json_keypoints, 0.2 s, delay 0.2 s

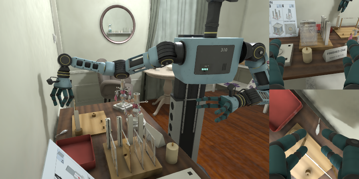R 47 -769 966, 22 -13 -97, -51 -86 0, 26, tips 19 -21 132, 19 21 131, -19 21 131, -19 -21 131. L 266 -98 992, 7 -98 -17, -100 -8 0, 112, tips 19 66 131, 19 -66 131, -19 -66 131, -19 66 131. Base. Camera 863 -502 1306, -94 13 -32, 14 99 0
{"right": {"points": [20.6, -753.3, 1081.7, 59.0, -749.4, 965.8, 35.9, -788.9, 965.8], "thumb": [18.6, -20.8, 131.7], "index": [18.6, 21.2, 131.3], "middle": [-18.6, 21.3, 131.3], "ring": [-18.6, -21.1, 131.3]}, "left": {"points": [257.3, 20.0, 1013.2, 200.6, -102.8, 992.2, 331.9, -92.9, 992.4], "thumb": [18.8, 65.5, 130.8], "index": [18.6, -66.2, 131.0], "middle": [-18.6, -66.1, 130.9], "ring": [-18.6, 65.9, 130.9]}, "base": [0.0, 0.0, 0.000]}

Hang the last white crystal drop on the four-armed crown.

{"right": {"points": [24.8, -770.3, 1053.6, 63.7, -765.7, 937.7, 39.3, -806.6, 937.7], "thumb": [18.6, -21.8, 131.7], "index": [18.6, 22.2, 131.3], "middle": [-18.6, 21.8, 131.2], "ring": [-18.6, -21.6, 131.3]}, "left": {"points": [257.3, 19.8, 1012.7, 200.5, -103.0, 991.7, 331.8, -93.1, 991.7], "thumb": [18.8, 65.8, 130.7], "index": [18.6, -66.2, 131.1], "middle": [-18.6, -65.6, 130.9], "ring": [-18.6, 65.8, 131.0]}}
